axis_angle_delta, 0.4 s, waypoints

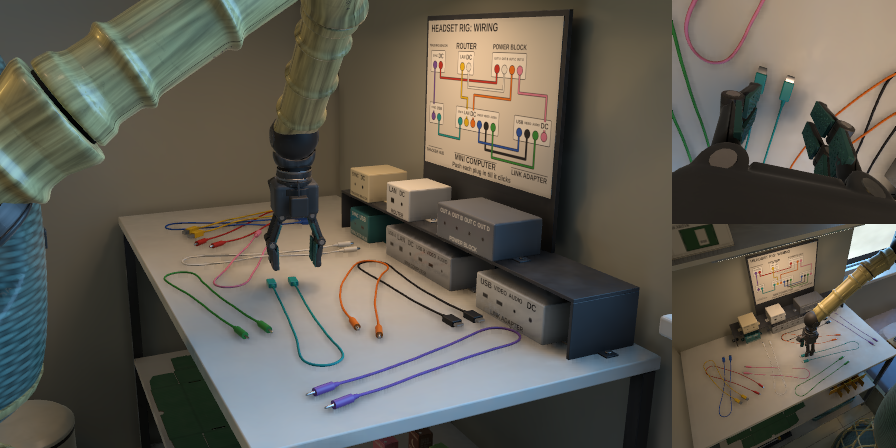R 655 51 61, 3 8 -100, 94 -35 0, 66. Camera -18 -1038 464, 56 79 -26, 82 -58 -1

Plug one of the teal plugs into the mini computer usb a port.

position: -0.4 -0.9 -4.4; rotation: 0.16 -0.12 -0.98 0.5; gripper: 2.8
